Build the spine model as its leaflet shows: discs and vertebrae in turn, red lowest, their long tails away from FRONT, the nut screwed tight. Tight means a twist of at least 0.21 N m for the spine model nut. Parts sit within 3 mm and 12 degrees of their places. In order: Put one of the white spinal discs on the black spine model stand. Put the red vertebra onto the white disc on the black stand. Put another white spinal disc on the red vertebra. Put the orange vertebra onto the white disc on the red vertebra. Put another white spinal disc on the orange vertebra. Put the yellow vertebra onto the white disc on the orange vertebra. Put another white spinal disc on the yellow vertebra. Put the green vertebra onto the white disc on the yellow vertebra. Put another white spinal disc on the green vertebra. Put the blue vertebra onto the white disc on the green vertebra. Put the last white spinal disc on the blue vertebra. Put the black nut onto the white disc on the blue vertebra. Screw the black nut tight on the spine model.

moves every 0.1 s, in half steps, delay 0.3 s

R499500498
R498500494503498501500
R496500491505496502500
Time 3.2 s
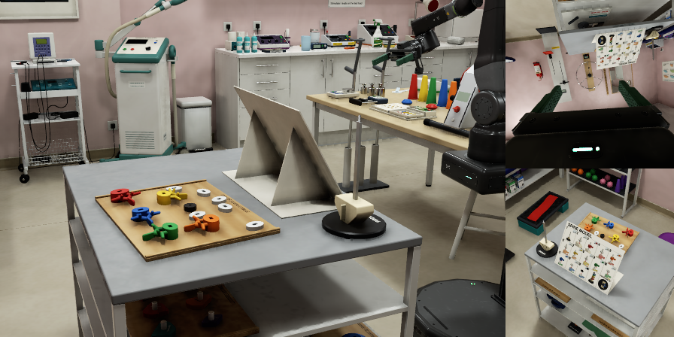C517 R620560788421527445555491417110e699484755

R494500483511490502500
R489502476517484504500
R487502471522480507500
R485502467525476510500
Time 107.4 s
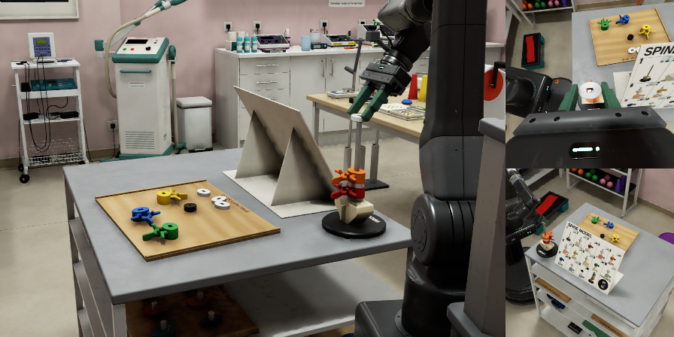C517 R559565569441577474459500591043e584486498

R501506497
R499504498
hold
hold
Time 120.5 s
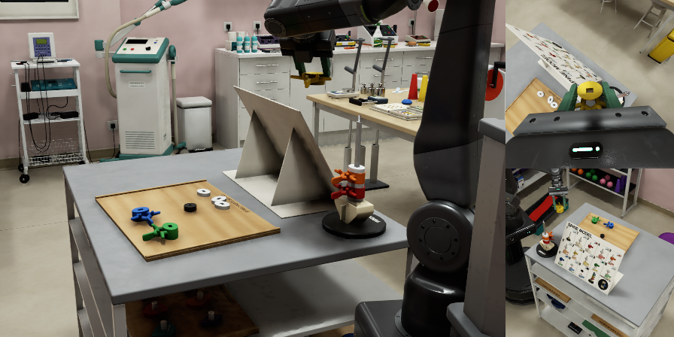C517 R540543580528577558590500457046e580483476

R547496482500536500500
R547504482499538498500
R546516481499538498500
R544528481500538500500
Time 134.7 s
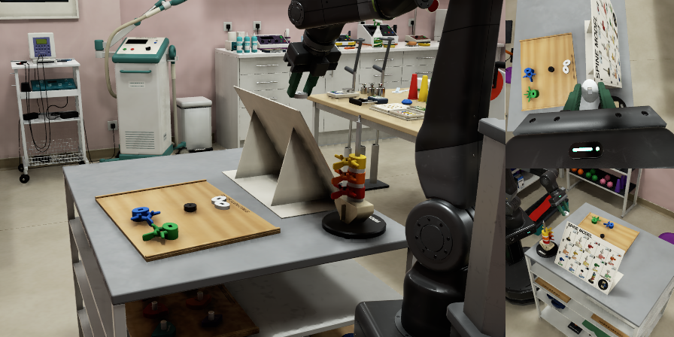C517 R533552581477585548590500543031e585483472

R590520473
R575538478502504499500
R549542488
R526536495
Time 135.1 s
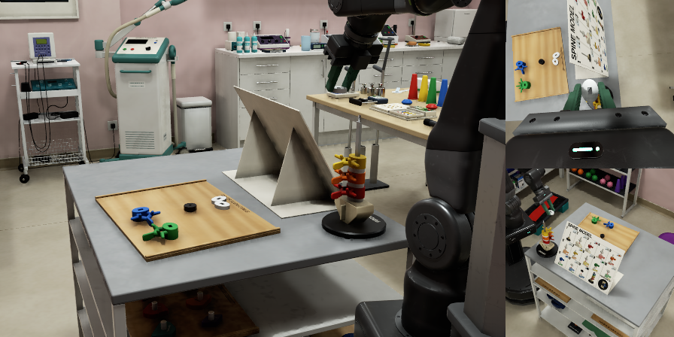C517 R553551573478584549592500540031e592484458

R510524498500500500500
R502514499
R500506500
hold
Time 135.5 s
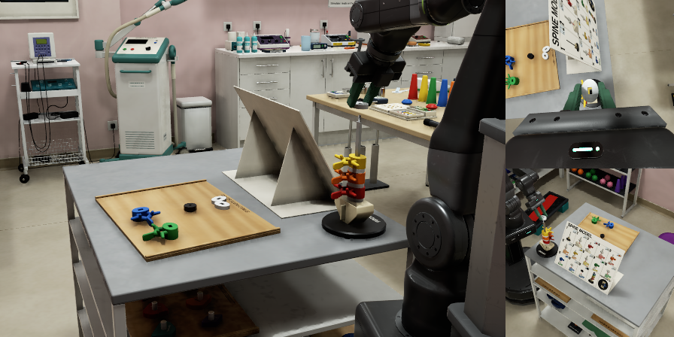C517 R560559572479584550592500539031e592484456

hold
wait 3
R499502503
hold
hold
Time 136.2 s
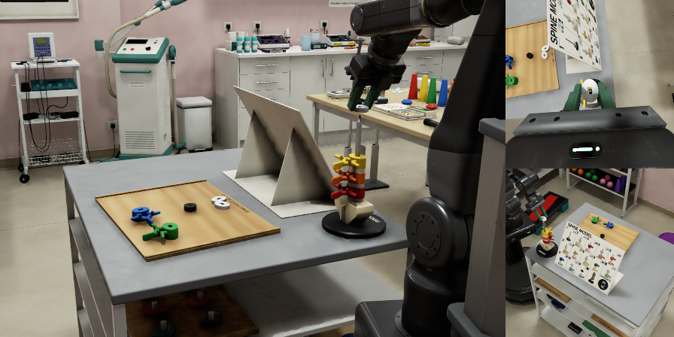C517 R560560572479584550592500539031e591484456

hold
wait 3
R499502498
R501504497
R503506497
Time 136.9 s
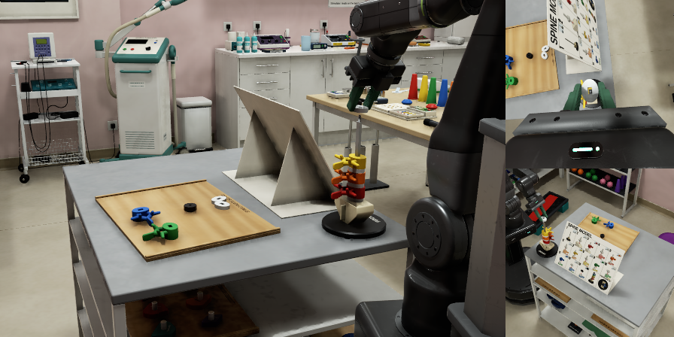C517 R560560572479584550592500539031e591484456

R501508497
R500508500
R500510500498500501500
R500510500
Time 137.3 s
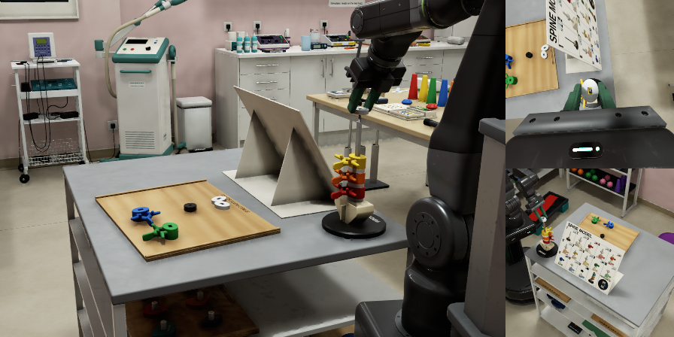C517 R560561571479584550592500539031e591484456

R500510500
R500510500501500502500
R500508500
R500508500
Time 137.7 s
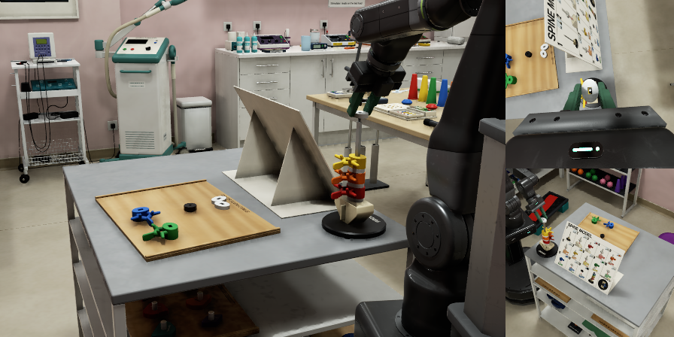C517 R560564571478584549592501539031e591484457

R500508500
R500508500
R500510500
R500508500
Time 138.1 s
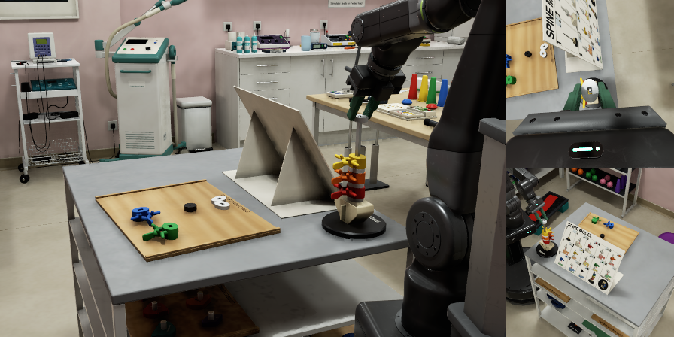C517 R560566571478584550592501539031e591484458

hold
hold
hold
R501510497
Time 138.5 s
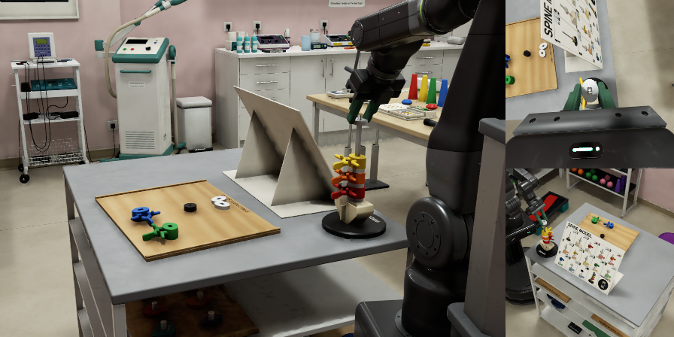C517 R560567572478584550592501539031e590484458

R501526497
R502548499
R501566497
R499564498
R499554498
